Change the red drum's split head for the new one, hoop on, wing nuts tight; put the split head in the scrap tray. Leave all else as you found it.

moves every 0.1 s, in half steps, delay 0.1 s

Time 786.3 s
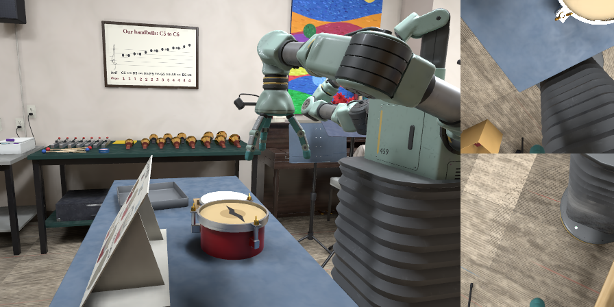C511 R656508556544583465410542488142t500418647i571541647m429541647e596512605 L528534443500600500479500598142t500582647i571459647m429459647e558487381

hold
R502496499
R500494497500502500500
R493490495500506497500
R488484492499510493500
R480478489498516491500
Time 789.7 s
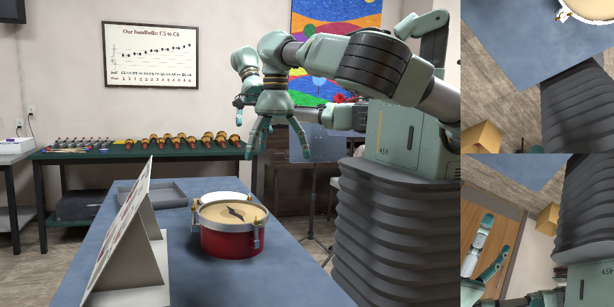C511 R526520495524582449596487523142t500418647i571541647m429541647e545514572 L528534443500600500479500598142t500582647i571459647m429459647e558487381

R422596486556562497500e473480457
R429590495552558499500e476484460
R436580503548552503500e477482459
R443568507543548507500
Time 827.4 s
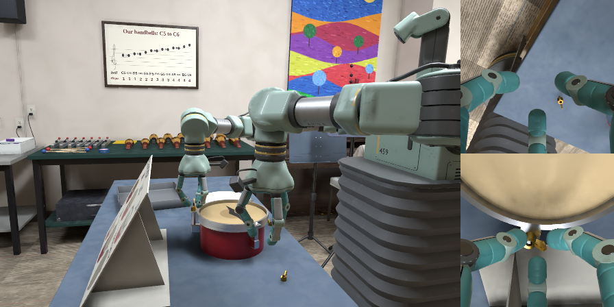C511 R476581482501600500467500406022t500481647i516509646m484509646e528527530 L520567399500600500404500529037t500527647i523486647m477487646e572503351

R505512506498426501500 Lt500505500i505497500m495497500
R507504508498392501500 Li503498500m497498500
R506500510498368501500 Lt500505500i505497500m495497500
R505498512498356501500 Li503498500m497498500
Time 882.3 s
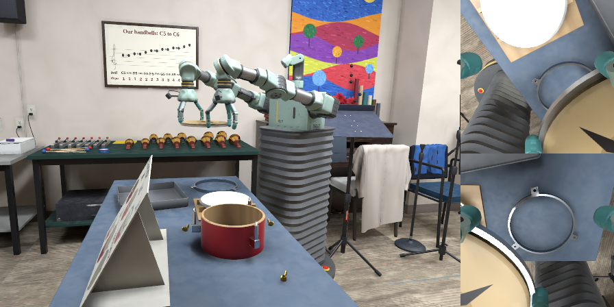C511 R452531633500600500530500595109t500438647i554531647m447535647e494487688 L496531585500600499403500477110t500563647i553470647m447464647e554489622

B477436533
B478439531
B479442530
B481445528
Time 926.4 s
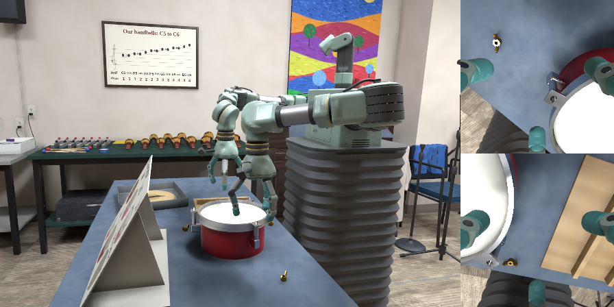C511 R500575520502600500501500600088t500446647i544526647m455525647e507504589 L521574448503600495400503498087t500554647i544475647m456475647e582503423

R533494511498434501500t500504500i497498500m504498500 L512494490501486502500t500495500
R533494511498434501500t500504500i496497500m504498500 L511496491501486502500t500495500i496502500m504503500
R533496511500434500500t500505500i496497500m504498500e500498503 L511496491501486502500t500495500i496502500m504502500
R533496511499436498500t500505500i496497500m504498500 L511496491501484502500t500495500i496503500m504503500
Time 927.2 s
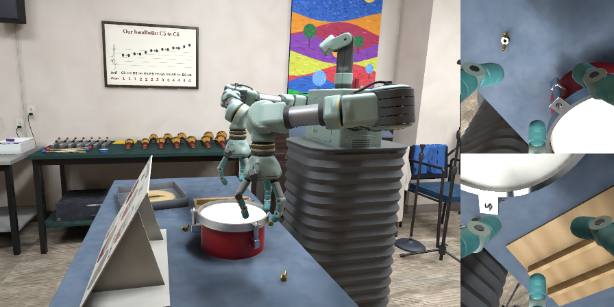C511 R510574523501600500435501576067t500457647i535520647m465521647e507501592 L523574444503600497402502482067t500542647i536480647m464479647e587505421

R536498508500434500500t500506500i495498500m505497500 L511498491501486502500t500494500i495503500m504503500
R536498508500434500500t500506500i495497500m505497500 L509498492501486502500t500494500i495503500m505503500
R536498508500434500500t500506500 L508498491501486502500t500494500i496502500m505502500
R535498510498434501500t500505499i494496498m506497498 L508498491501484502500t500494498i492504498m507504498
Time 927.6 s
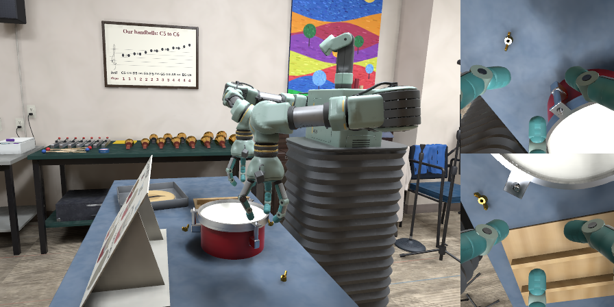C511 R515574523501600500412500547054t500464647i530517647m470517647e508499591 L525574442502600498403501474054t500536647i530483647m469483647e589505420

R536498511498434501500t500515495i481489492m519489492 L508498491501484502500t500484495i480512492m520511493
R538498510499434498500t500506500i495497500m505497500 L509498492501484502500t500495500i495503500m504502500
R536498508500434500500 L508498493501484502500m501501502
R536500508500434500500t500500503i502501504m498501504 L508498493501484502500t500502502i502499502m499499502
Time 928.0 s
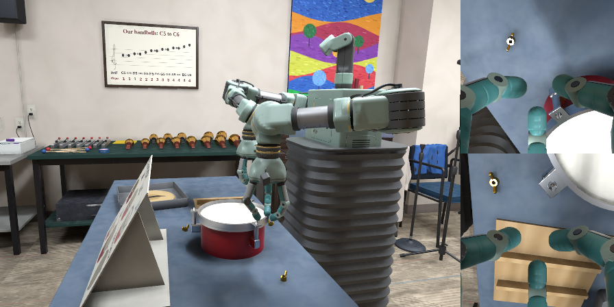C511 R520575524500600500401500513030t500474645i519511644m481511644e508497591 L526574440501600499406501466029t500525645i518490644m481489644e591506420

R536500508500434500500t500503500i499499501m501499501 L508500493501484502500t500488496i486508494m515509494
R536500508500436500500i498499500m502499500 L509500492501486502500t500496500i498501500m503502500
R536498508500436500500t500509497i489494496m510494496 L509500492501486502500t500498501i501499502
R535500507500440500500t500502500i499500500m501499500 L508500493501486502500t500495499i493504498m506504498
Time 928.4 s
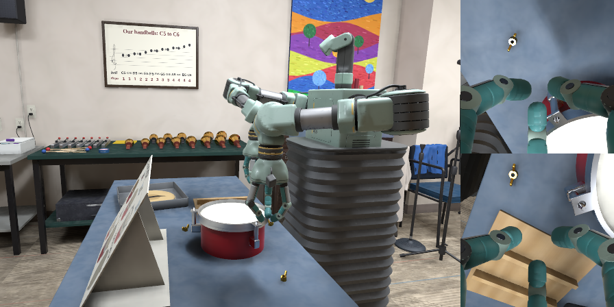C511 R526575525500600500403500477031t500476646i520511647m480512646e509495590 L526575439501600500409500458019t500520645i514492644m486492644e593507419

R527500506500458500500t500504499i494496498m506496498 Lt500501501i503498502m497498502
R515498505500476500500t500498502i504502502m496502502
Rm497502501 L501496502
Rt500498501
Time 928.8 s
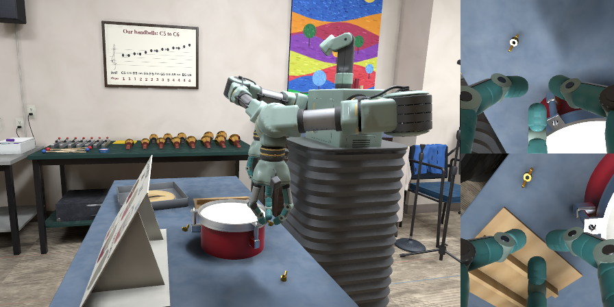C511 R530575525500600500410500456023t500479646i516509646m484509646e509493589 L527575438500600500412500453024t500521646i517490646m483490646e595507419

hold
R501498502
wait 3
R501500504 L502496506
hold
hold
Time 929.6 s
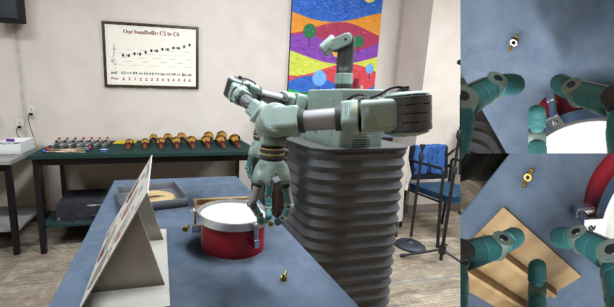C511 R530575525500600500411500455028t500478647i519511647m481511646e509493589 L527575438500600500412500453027t500522646i519489647m482489647e595507419

L503496503
hold
hold
B496502500
B486505500
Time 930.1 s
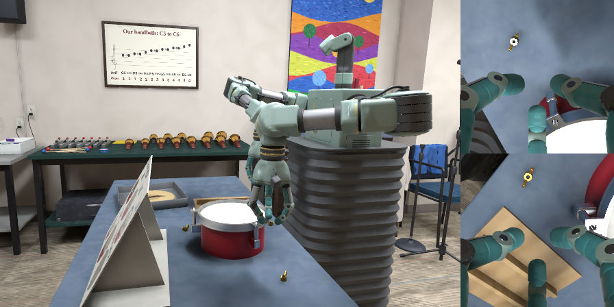C511 R530575526500600500411500455028t500478647i519511647m481511646e509493589 L527575438500600500412500453027t500522646i519489647m482489647e595507419

B475509500
B472510500
B481507500
hold
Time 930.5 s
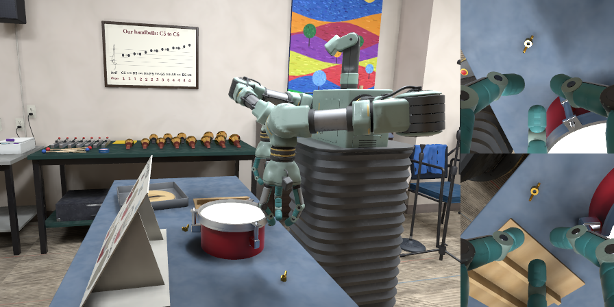C511 R538575524500600500411500455028t500478647i519511647m481511646e518493587 L536575437500600500412500453027t500522646i519489647m482489647e604507417

hold
hold
L493500504499500498500
hold
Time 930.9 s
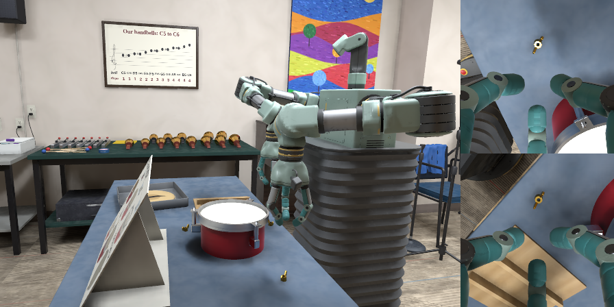C511 R539576524500600500411500455028t500478647i519511647m481511646e520494588 L537575437500600500412500453027t500522646i519489647m482489647e604507417

hold
hold
hold
hold
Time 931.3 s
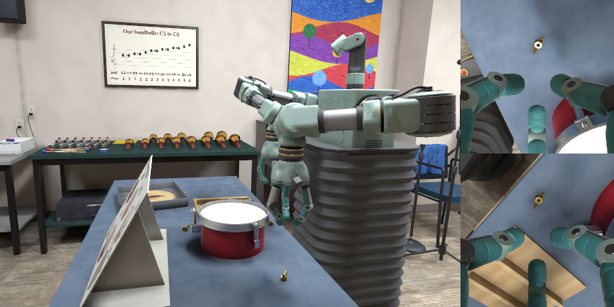C511 R541575524500600500411500455028t500478647i519511647m481511646e520493587 L538575436500600500412500453027t500522646i519489647m482489647e605507417

hold
hold
hold
hold
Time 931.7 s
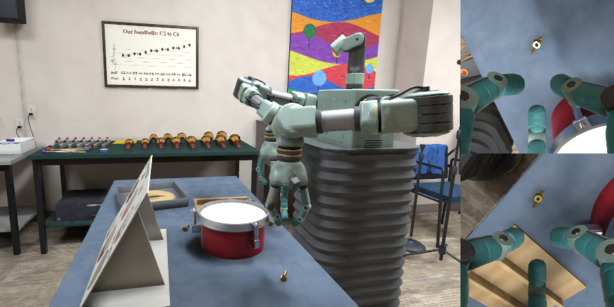C511 R539576524500600500411500455028t500478647i519511647m481511646e520494587 L537575437500600500412500453027t500522646i519489647m482489647e605507417

R504530502 L504530502
R503568503 L501566504
R501612504 L500612503
R500636503 L500636503
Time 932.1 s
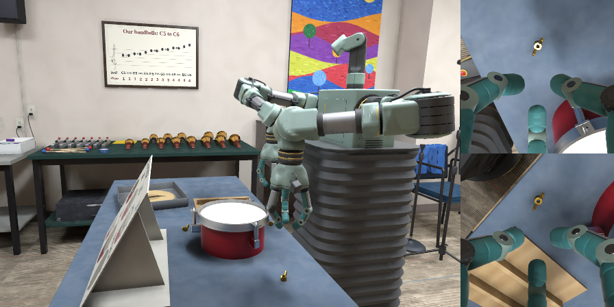C511 R540579524500600500411500455028t500478647i519511647m481511646e519496587 L538579436500600500412500453027t500522646i519489647m482489647e605509417

R503636503 L503636503
R504618502 L505616503
R505576503 L505574503
hold
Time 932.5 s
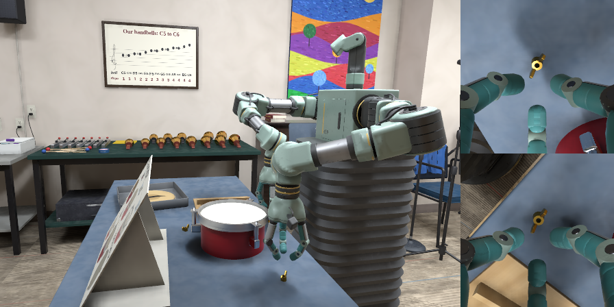C511 R540600524500600501411501455028t500478647i519511647m481511646e519511584 L537600436501600500412501453027t500522646i519489647m482489647e601517418

R503512503
hold
hold
L501498502
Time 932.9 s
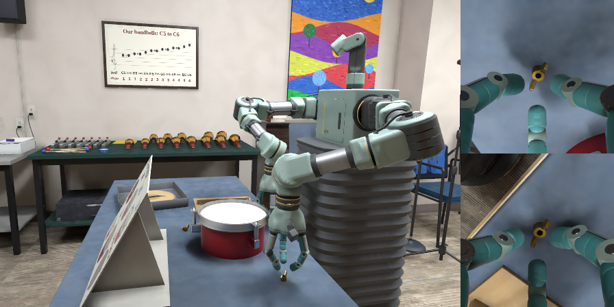C511 R540605524500600500411500455028t500478647i519511647m481511646e519514583 L538604437500600500412500453027t500522646i519489647m482489647e601519418

hold
hold
hold
R501496504 L500498503
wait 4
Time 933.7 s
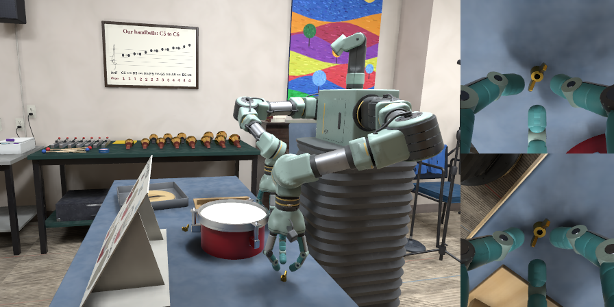C511 R540605524500600500411500455028t500478647i519511647m481511646e519514583 L537605437500600500412500453027t500522646i519489647m482489647e601520419

R500508500 L502508499
R499520496 L500522497
R499532496 L500532497
R500536497t500502500i498499500m502499500 L500536500t500497500i498501500m502501500
R503530500t500503499i495497498m504498499 L501530502t500497499i495503498m504503498
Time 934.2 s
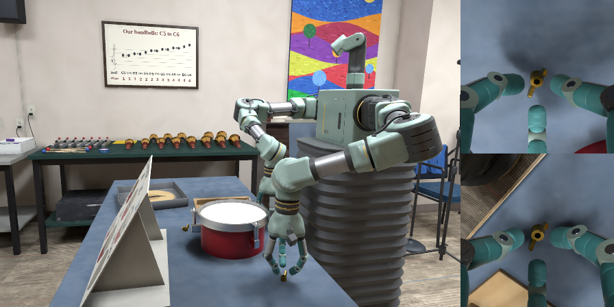C511 R540608524500600500411500455028t500478647i519511647m481511646e519516582 L537608436500600500412500453027t500522646i519489647m482489647e600521419

R503522503t500502500i498499500m502499500 L503522503t500498500i498501500m501501500
R503512503t500503499i495497498m504498499 Lt500497499i496503498m504503498
Rt500499500i501501500m499500500 Lt500501501i501499501m499499501
Rt500500501i501501500m499500500 Lt500500501
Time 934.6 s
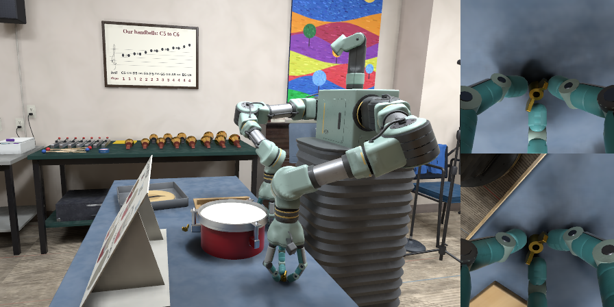C511 R540612523500600500411500455021t500481646i516509646m484510646e520519582 L537612436500600500412500453021t500519646i516491646m484491646e599523419

Rt500503501i498499501m502499501 Lt500498501i498501501m502501501
Lt500495500
Rt500504500 Lt500496498i495503498m505503498
Rt500503499i497498499m503498499 Lt500492496i490506495m510506495
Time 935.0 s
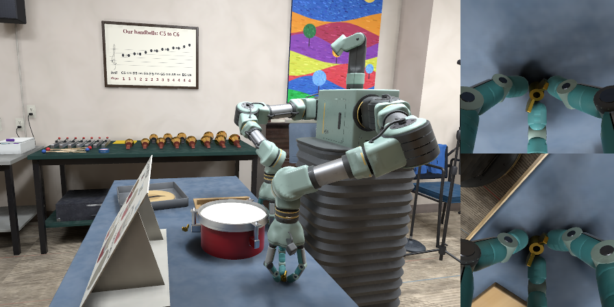C511 R540612523500600500411500455018t500483647i514508647m485509647e520520582 L537612436500600500412500453018t500517647i514491647m485492647e599523419

Rt500507497i492496496m508495496 Lt500489495i486508492m514508492
Rt500511495i488493493m512493493
Ri490494494m510494494 Lt500492497i487508493m510504495
Rt500509496i493494496m507495496
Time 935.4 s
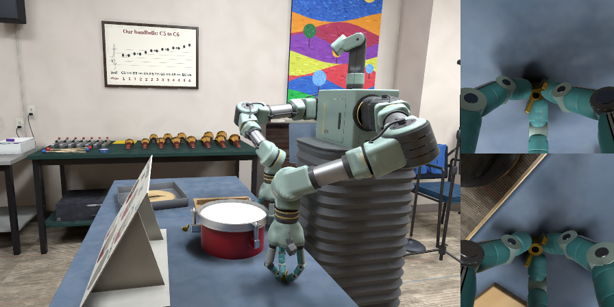C511 R540612523500600500411500455010t500486646i510507645m490507645e520520582 L537613436500600500412500453008t500512645i512492646m490496644e599523419

Rt500508496i494494496m505496497 L501496502t500494497i490507494m507502497
Rt500507497i495494497 Lt500496498i493506496m505501498
Rm504496498 Lm504500498
Lt500497498i494505496m504500498
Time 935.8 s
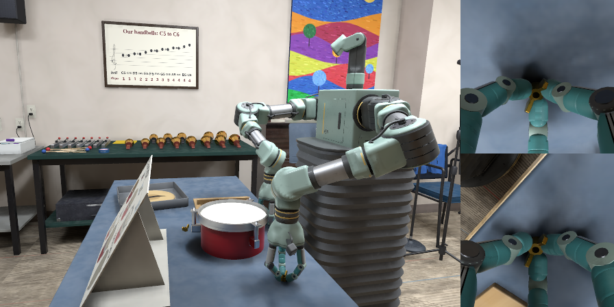C511 R540613523500600500411500455009t500486646i510507645m490507645e520520582 L537613436500600500412500453009t500513645i512493646m490496644e599523419

Ri496494497
R501492502t500506497m503496498 L503492503i493505496
R501464502i497495498 L503466503t500495498i491506496m505501498
R501430502498502501500i498495498m502497499 L501432504500498500500i491506495m506501498
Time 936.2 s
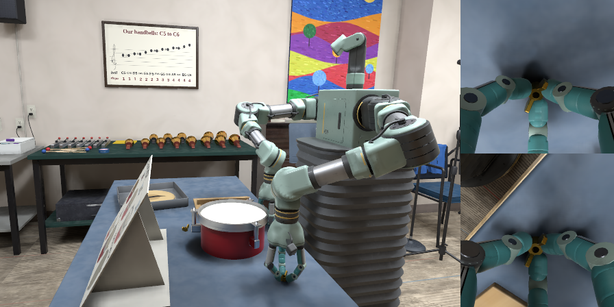C511 R540612523500600500411500455010t500486646i510506645m490507645e520520582 L537612436500600500412500453009t500513645i512493646m490495644e599523419

R497388500m501497499 L497392508501488502500e512450492
R492358497500506500500 L492366518500474500500e506446495
R480344489500510500500 L481354533500446500500e492446499
R466344479500518500500e506406513 L468358549500418500500e471452504
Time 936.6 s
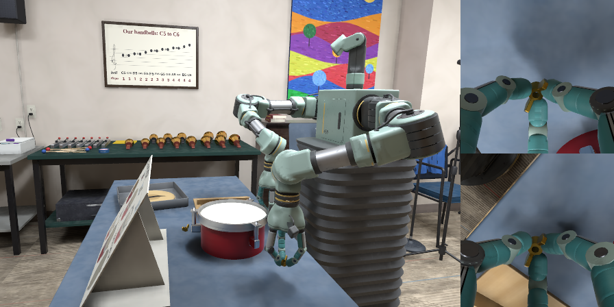C511 R539599523499600500410499456010t500486646i510506645m489507645e519509583 L537599437500600500414500448009t500513645i512493646m490495645e601517418

R439364463500530500500 L457380564500394500500t500494497i490507494m507502496
R419394449500540500500 L451404572502378499500
R414444447500542500500i499495498m501497499 L449432576502372499500m507502497
R428490454500536500500m500497499 L448456574502370499500
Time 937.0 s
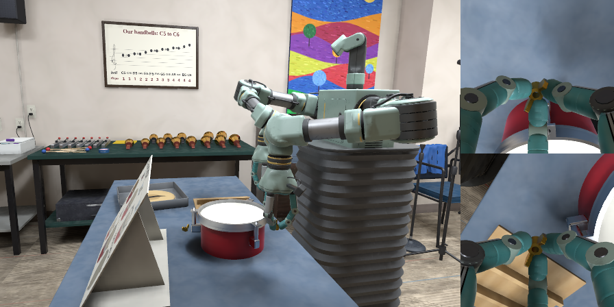C511 R531577518499600500405499469010t500486646i510506645m489507645e520496584 L531580445499600500450500414009t500513645i512493646m491496644e596510420

R454512471500524500500 L453482570500376500500
Ri498495498m501496499 L457500564500390500500
R492504497t500508496i497494498m502495499 L471506546500422500500
R500500503t500509496i496494497m503495498 L487504527
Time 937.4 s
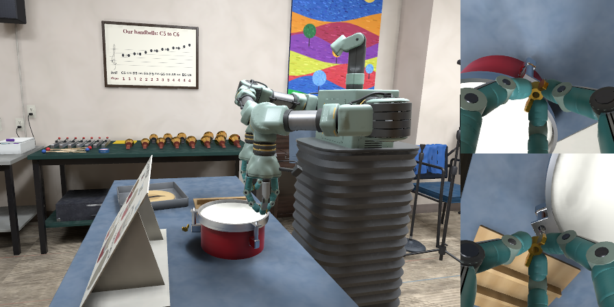C511 R521576512500600500401500485010t500486646i510506645m489507645e521497580 L523575456500600500515500401009t500513645i512493646m490495645e586511424

Rt500508496
Rt500507497i497494498m501496499 Lm506501497
Ri498495498
Rm500496499
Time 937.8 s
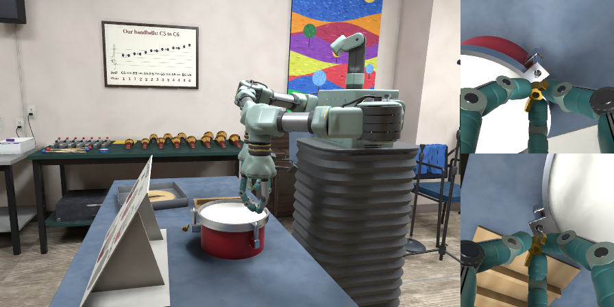C511 R521576512500600500401500485010t500486646i510506645m490507645e521497580 L521576459500600500533500406009t500513645i512493646m490495645e583513425

R500500503t500506497i499496499m499497499 L500500503
R497508503499500498500i500497499 L498510501
R491518502t500505498m499498500 L496522501
R491528502t500506498i499496499m500497500 L497532500
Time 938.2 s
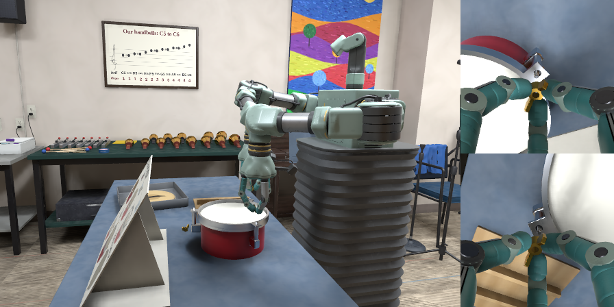C511 R521577512500600500401500485010t500485646i510506645m489507645e521498580 L521577459500600500533500406009t500513645i512493646m490495645e583513426

R494530502500494500500t500508496i498495498m501496499 L498534501499492498500
R500526503498460501500m502496498 L501528502500458500500
R504520502498418501500t500507497i499495499m500497499 L503518503500416500500
R504512502498384501500t500506497i500496499 L504510502500380500500
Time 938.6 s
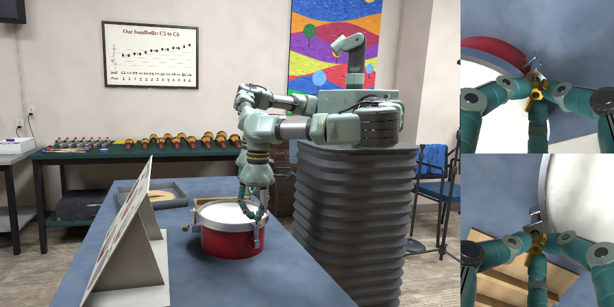C511 R519581512500600500402500480010t500486646i510506645m489506645e521501580 L520582459500600500538500408009t500513645i512493646m490495645e582516426

R504508502500370500500i499496498 L504508502500366500500
R501506502500396500500i499496499 L503508500500392500500e495518504
R501504502500434500500 L503506500500430500500e497510503
R501502502500468500500t500509496i498495498m501496499
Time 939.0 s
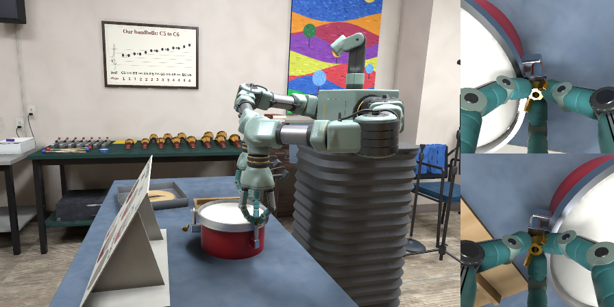C511 R520584512500600500432500427010t500486646i510506645m489507645e521501579 L521584459500600500586500449009t500513645i512493646m491495645e583520426

Rt500508496i497494498
Ri498494498
Lt501493497i488507494m505503498
Lt501493497m505503497
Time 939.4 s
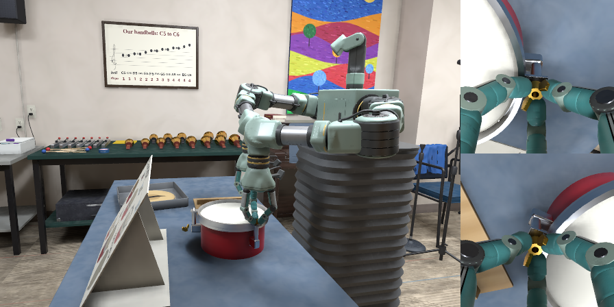C511 R520584512500600500443500418010t500486646i510507645m489506645e521501578 L521584459500600500592500462008t500513645i513494646m492494644e583520426

Lt501493497i487507493
R503498503500502500500 L501500504500504500500t501494497i488506494m504503498
R503498503500516500500 L501500504500516500500
R501498502500536500500 L501500504500536500500
R500500503500574500500 L501500504498574501500t501494497m503502498
R500500503500610500500 L500500503498610501500t501494497i489506494
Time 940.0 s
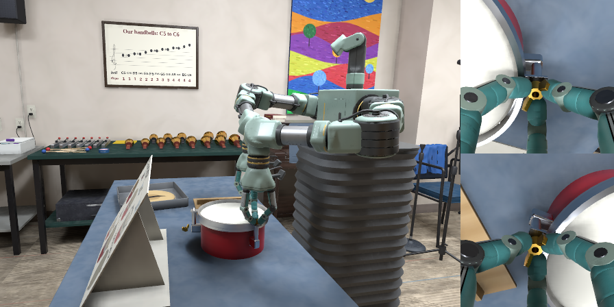C511 R520584512500600500437500422010t500486646i510506645m489507645e522501578 L521584459500600501590500456008t500513645i513493646m491495645e583520426

R501498504500638500500t500506498i499497499m499496500e495520507 L500500503498638501500t501495498i490506495
R501498504500650500500t500505498i499499499 L500500503500650500500t501495498i491507495m505500498
R501498504500654500500m499495499 L500500503500656500500t501494497i490508494m506500498
R501500504500654500500 L500500503500658500500
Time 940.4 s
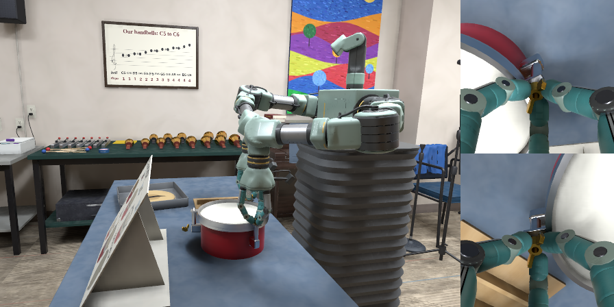C511 R519584512500600500403500476010t500486646i511505646m489508646e521503579 L521584459500600500546500411009t500512645i511492646m490496645e583517426

R503500503500656500500t500504498i500498499m499496499 L500500503498658501500
R503500503500656500500i500499500 L500500503498658501500
R503498503500656500500t500505497i499498499m500495499 L501500504498656501500t501495497i491510494
R503498503500656500500t500507497i496497498m502493498e495532507 L501500504498656501500
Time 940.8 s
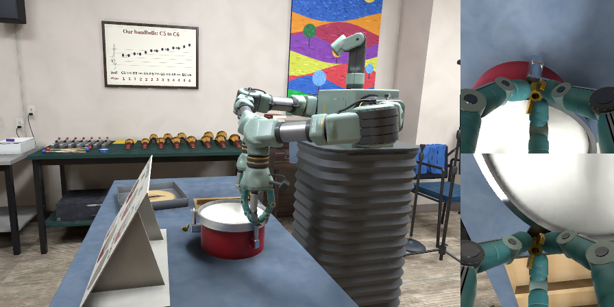C511 R519584512500600500417500556011t500486646i511506645m489508645e520505580 L521584459500600500465500406009t500512645i511491646m490496645e582514426

R504498502500656500500t500508496i494495497m504492497 L501500504500658500500
R504498502500656500500t500509496i493494496m506491496 L503500503500658500500t501494498i490510494m508500497
R504498502500656500500 L503500503500658500500t501493497i488511492m509500496
R504498502500656500500i494495496m504491496 L503500503500658500500t501493497i489511493
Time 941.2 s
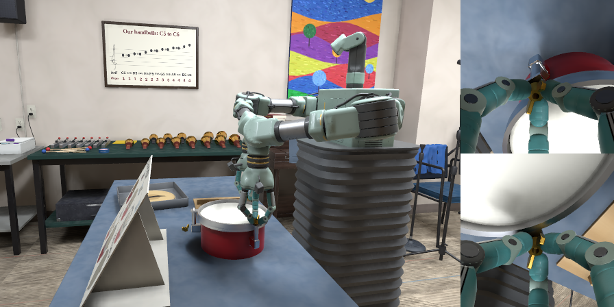C511 R519584512500600500488500599009t500487646i510506645m490508645e520510581 L521585460500600500407500463009t500512644i511492646m490496645e581511427

R503498500500656500500t500507497i495496497m503491497 L504500502500658500500t501494497
R503498500500656500500i496497498m502491497 L504500502500658500500t501494497i490510494m508500497
R503498500500656500500 L503500500501658502500t501495497i491510494m507499497e494478505
R503498500500656500500t500506497i497497498m501492498 L503500500501658502500
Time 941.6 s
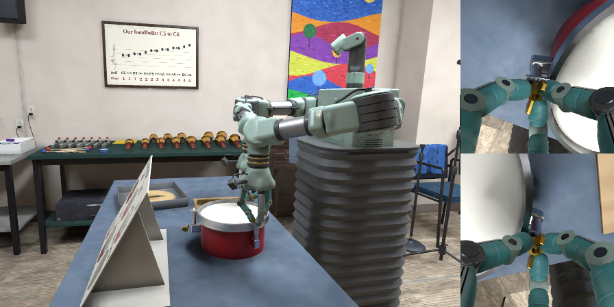C511 R520584513500600500566500575009t500487646i510506645m490508645e519514582 L521585460501600500411501545008t500512645i511492646m490495645e581508427

R502498499500656500500 L503500500501656502500t501495498
R502498499500656500500i498498498m501493498 L503500500500656500500t501494498i489511493m509500497
R502498499500656500500 L502500499500658500500t501493497i488511492m510500496
R500498500500656500500 L502500499500658500500t501493496
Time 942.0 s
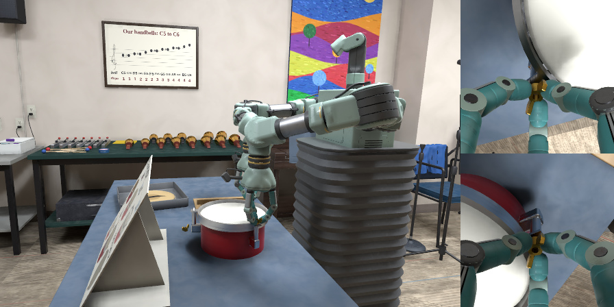C511 R520584512500600500600500500010t500486646i511506645m489508645e519519583 L521585460500600500473500596009t500512645i511492645m489495645e581504427

R500498500500656500500t500508497i496497498m502492498 L502500499500658500500t501494497i490510494m509499497
R500498500500656500500t500509496i494496498m503491497e507544496 L502500499500658500500t501495497i491510494m508499497
R497498500500656500500i494496497m503490496 L500500500500658500500t501494497
R498500501499648498500t500506497i496497498m503494497 L499500498500650500500t501496498i493507496m506500498
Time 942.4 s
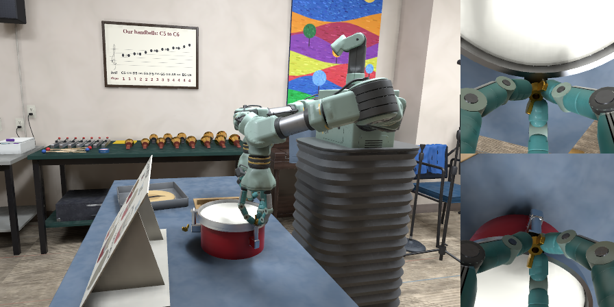C511 R520584512500600500566500425010t500486646i510506645m490508646e520524583 L522585459500600500554500584009t500512645i512492645m490495645e580502428

R498498501500608500500t500502499i499499499m501498499 L500500500500610500500t500498500i497502499m502500500
R498498501500562500500t500499500i501501500m499501500 L500498500500564500500t500501500i500499500m499499500
Rt500498500i502502500m498501500 Lt500502500i502499500m498498500
Rt500497500i503502500m496501500 Lt500503500i503499500m497497500
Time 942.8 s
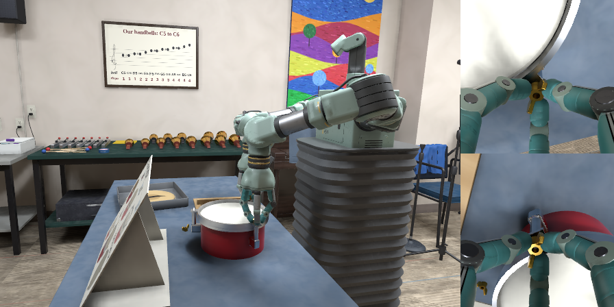C511 R520584512500600500507500400011t500485646i511506645m490509645e521529582 L521585459500600500594500535010t500513646i512492646m489496645e580500429

Rt500496500i504503500m494501501 Lt500504500i504498500m496496501
R503496503t500494500i505503500m492501501 Lt500505500i505498500m494494501
Rt500496500i505503501m491501501 Lt500505501m494493502
Rm492501501 Li503499501m494493502
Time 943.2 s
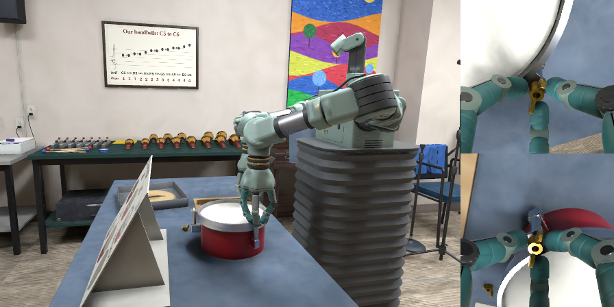C511 R520584512500600500504500400020t500481646i515508645m486511646e521530582 L521585458500600500595500531019t500518645i516490646m485493645e580500429

Rm495500501 Lt500502501m498497501
R503496503m500500501 L503496503m500500501
R501486502m502500500 L503486503t500501500m501501500
R501476502500498500500i501501500 L503476503500498500500i501500500
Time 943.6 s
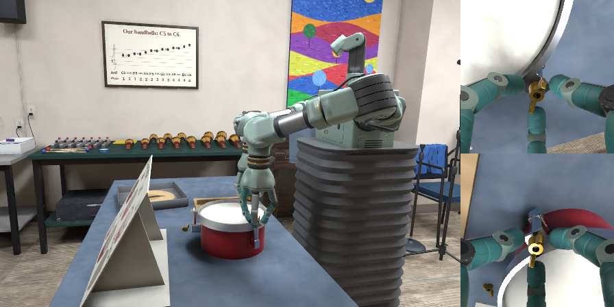C511 R520584512500600500504500400028t500479646i518510646m478511647e521530582 L521585459500600500595500530027t500521646i518489646m480488647e580500429

R503466503500482500500 L503464503500482500500
R503462503500458500500t500502501i498499501m503498500 L503460503500458500500t500497500i498502500m503502500
R504464505500418500500t500503499i496498499m505497498 L502462506500420500500t500497499i495503498m505503498e500486503
R501472504500384500500t500502500i498499500m503498500 L501468507500386500500t500498500i498501500m502502500
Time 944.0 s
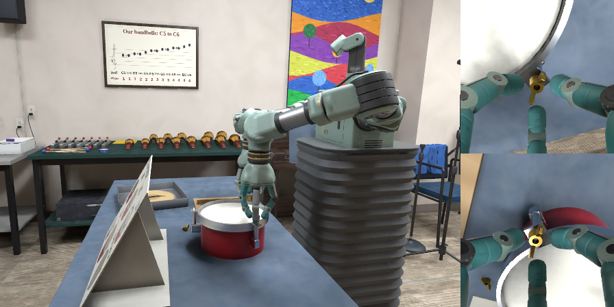C511 R520580512500600500512500401027t500479646i519511646m481511647e520526582 L521581459500600500593500538027t500521646i519489647m481489647e581498428

R501482504500362500500t500504498i496497498m505497498 L501478507500362500500t500497499i496502498m505503498
R501490504500352500500t500499500i501500500m499501500 L502488506500352500500t500501501i501499501m499500501
R501494504498348501500t500500501i501500501m499501501 L503494503500348500500t500497499i496502498m505503498
R503496503498346501500m498501501 L501496502500346500500t500501501i501499501m498499501
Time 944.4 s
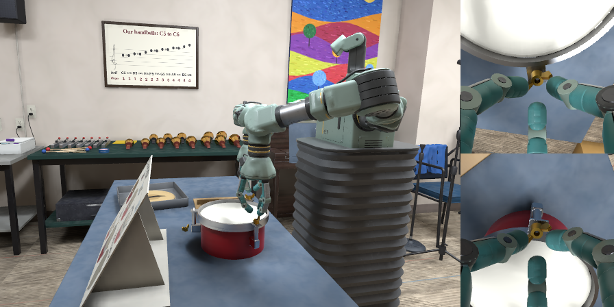C511 R520577512500600500571500430019t500482645i515508646m485508645e519519582 L521577459500600500550500587019t500518646i515491645m485492646e581497428

R503496503500344500500e499470498 L503496503500346500500
R503496503500344500500 L503496503499346498500
R503498503500344500500 L503498503499346498500
R501496502500344500500 L501496502500346500500e493516501
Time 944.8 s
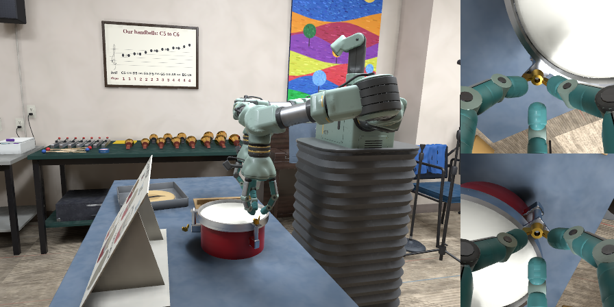C511 R520577512500600500600500506022t500481647i517509647m483510646e519513583 L521577459500600500469500595020t500519647i516491646m484491647e582500427

R500496503500344500500 L501498502498344501500
R501496502500344500500 L503496503498344501500
R503498503497346500500 L503498503500346500500
R503498503497346500500e502486496 L503498503500346500500
